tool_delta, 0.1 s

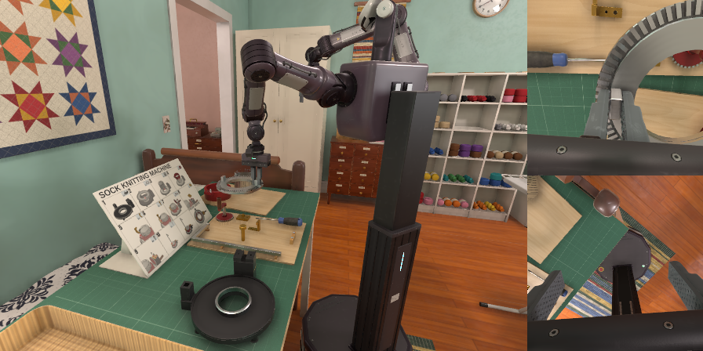R 243 62 1408, 0 100 0, 89 0 45, 110. L -27 376 1049, 2 100 0, -94 2 35, 12. Base. Camera 560, 0 32 95, 100 0 0

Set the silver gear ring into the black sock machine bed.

R501501500500500500500 L559492496498501497488 B500500500
